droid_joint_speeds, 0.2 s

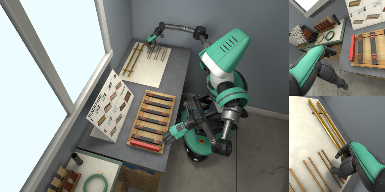R joints 89 97 -64 89 96 -67 -10, 488 -573 900, -8 -2 -100, 100 2 -8, 16, tips 15 25 124, 15 69 125, 6 44 74, -10 40 66, -21 39 59. L joints 65 56 -2 111 56 -113 25, 515 386 1027, 1 -1 -100, -99 -17 -1, 96, tips 15 12 123, 21 -106 124, 4 -106 125, -13 -107 122, -28 -104 102. Torso joints 135. Base. Camera 743 841 2046, -8 -60 -80, -99 13 0

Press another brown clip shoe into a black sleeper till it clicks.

[-0.04, -0.33, 0.17, -1.12, -0.14, -0.19, -0.35, 0.83, 0.000, 0.000, 0.000, 0.000, 0.000, 0.000, 0.000, 0.000, 0.000, 0.000, 0.000, 0.000, 0.000, 0.000, 0.000, 0.00, 0.00, 0.00, 0.00, 0.00, 0.00, 0.00, 0.00, 0.000, 0.000, 0.000, 0.000, 0.000, 0.000, 0.000, 0.000, 0.000, 0.000, 0.000, 0.000, 0.000, 0.000, 0.000, 0.000, 0.000, 0.000, 0.00]
